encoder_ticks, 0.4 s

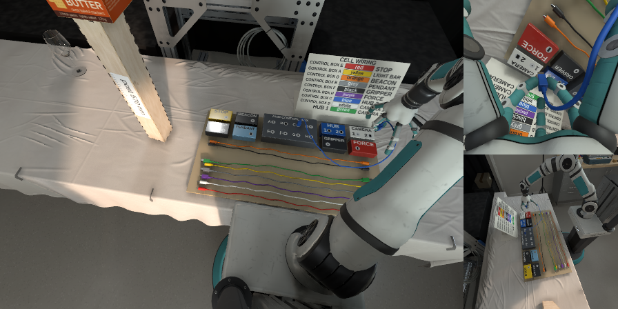R joints 31 38 90 3 50 -106, 577 -298 190, 4 2 -100, 29 96 3, 113, tips 0 -118 127, 110 -36 130, 9 12 145, -35 49 147, -9 -5 141. Torso joints 662. Base. Camera 6 196 870, 46 8 -88, 17 -99 0
2400,2482,3074,2082,2621,840,113,0,-118,127,110,-36,130,9,12,145,-35,49,147,-9,-5,141,662,0,0,2048

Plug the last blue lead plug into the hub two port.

2319,2566,3013,2084,2616,448,98,0,-118,127,112,-36,128,1,5,140,-36,49,147,-2,0,136,662,0,0,2048
